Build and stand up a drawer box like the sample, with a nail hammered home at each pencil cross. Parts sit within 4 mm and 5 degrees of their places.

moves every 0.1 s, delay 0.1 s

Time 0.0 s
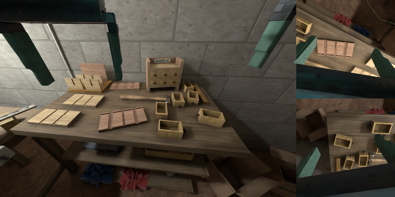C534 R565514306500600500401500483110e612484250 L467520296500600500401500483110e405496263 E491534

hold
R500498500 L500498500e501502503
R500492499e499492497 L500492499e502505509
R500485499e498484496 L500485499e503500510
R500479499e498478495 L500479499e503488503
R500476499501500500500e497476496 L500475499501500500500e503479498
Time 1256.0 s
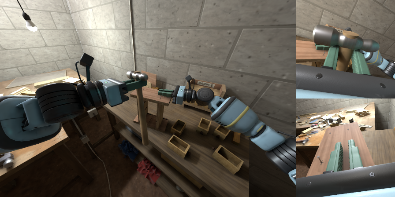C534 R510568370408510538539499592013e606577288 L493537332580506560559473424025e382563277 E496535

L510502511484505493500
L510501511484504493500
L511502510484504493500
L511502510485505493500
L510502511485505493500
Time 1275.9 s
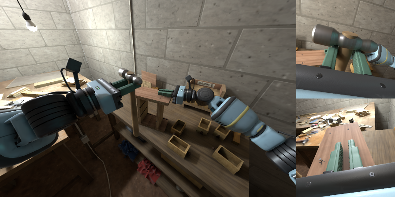C534 R510568370408510538539499592013e606577288 L487536328574498567567500426028e380570273 E496535

hold
hold
L501500502500500500472
hold
L500500501
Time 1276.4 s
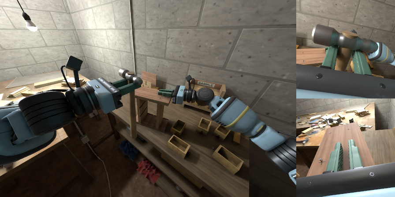C534 R510568370408510538539499592013e606577288 L487536329574500567567500426025e380570273 E496535

hold
hold
hold
L503500504497501498500
L506501506493502496500
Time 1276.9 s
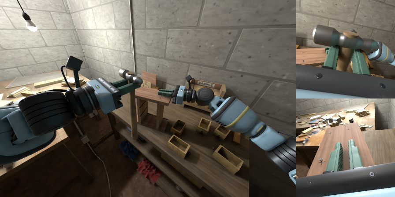C534 R510568370408510538539499592013e606577288 L487536328575500567567500425025e380570273 E496535

L508502508489503495500
L509502509487504494500
L510502510486505493500
L510503511485505493500
L510503511484505493500
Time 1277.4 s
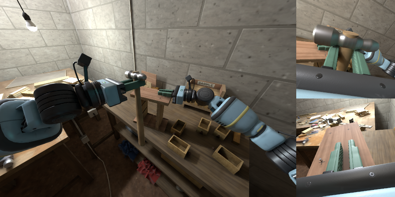C534 R510568370408510538539499592013e606577288 L491537333579506561560475424025e383568277 E496535

L511503510484505493500
L511503510484504493500
L511502510484504493500
L511502510485505493500
L510502511485505492500
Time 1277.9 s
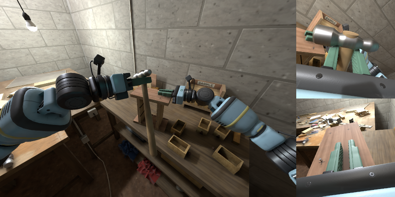C534 R510568370408510538539499592013e606577288 L497538337585512551548445432025e388566281 E496535

L510502511484505492500
L511502510484505493500
L511501510484505493500
L510501511484505493500
L510502511484505492500
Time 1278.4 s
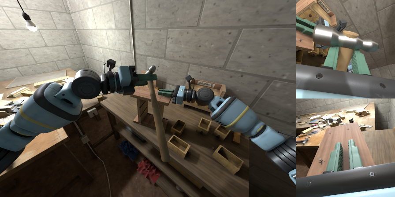C534 R510568370408510538539499592013e606577288 L503540342591512539533421448025e395567285 E496535

L510502510485504492500
L510502510484504493500
L510501511484505493500
L510501511484505492500
L511501511484505492500
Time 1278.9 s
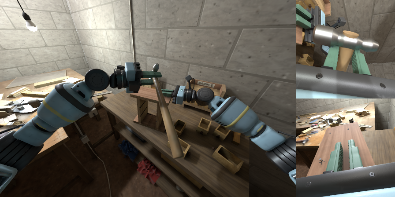C534 R510568370408510538539499592013e606577288 L509540347596509527517405472025e405571289 E496535

L510501511484504493500
L510501510484504493500
L510501510485505493500
L509502510486505493500
L507508509488503494500
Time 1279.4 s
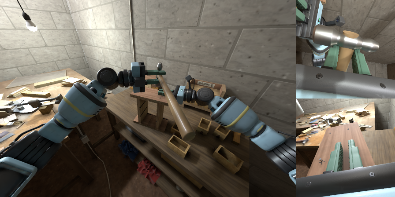C534 R510568370408510538539499592013e606577288 L514541352599502516502400500025e416574291 E496535

L506515507491502496500
L503518504495501498500
L501515502e499507497
L500509501
L500503501
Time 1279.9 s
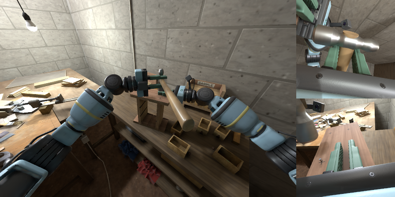C534 R510568370408510538539499592013e606577288 L516548354599498514497401510025e418578290 E496535

hold
hold
L500466498500500501500
L500448495
L500510496500501501500e496504497
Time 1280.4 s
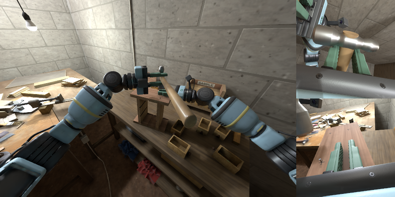C534 R510568370408510538539499592013e606577288 L516536353599499514498401510025e418571293 E496535

L500599502e500555478
L499559504
L500443501
L501428501e496453518
L502522499e497509495
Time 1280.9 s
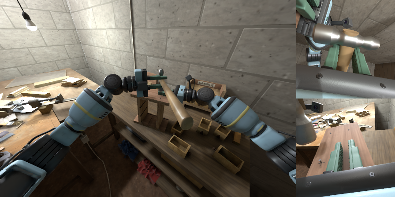C534 R510568370408510538539499592013e606577288 L516538352599500513499401510025e417572292 E496535

L499591503499499500500e502554478
L498515503e501511496
L500418501e498448520
L502456500e498472511
L501568501e502539484
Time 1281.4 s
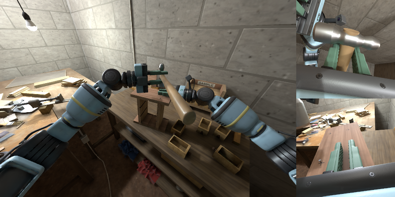C534 R510568370408510538539499592013e605577289 L516539352599501513499400510025e417572293 E496535

L499577504e502547482
L499466502e499481508
L501421501e496447521
L501495499e499496501
L500591503e503553478
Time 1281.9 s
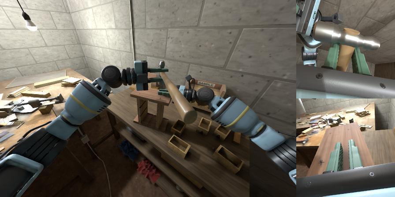C534 R510568370408510538539499592013e605577289 L516543353599501513500400510025e417575292 E496535

L498541504e501525490
L500424501e498455517
L502441501e498463515
L502547500e501527489
L499588504e502553480
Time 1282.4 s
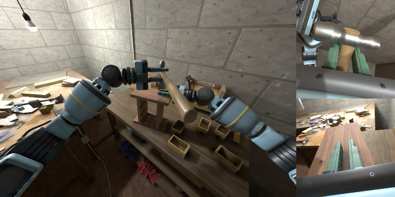C534 R510568371408510538539499592013e605577289 L516550353599501514500400510025e417578291 E496534

L498492503e500496501
L501418501e497446520
L502474499e498483506
L500586501e502550480
L498558504e502537486
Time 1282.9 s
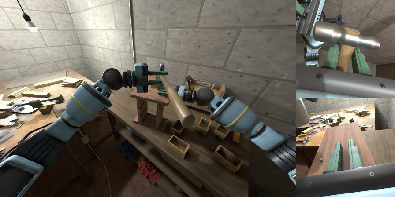C534 R510568370408510538539499592013e605577289 L516556353599501514499401510025e417582289 E496534

L499443502e499467513
L502429502e497453518
L502519499e500510496
L499595503e503556478
L498544503e501527489
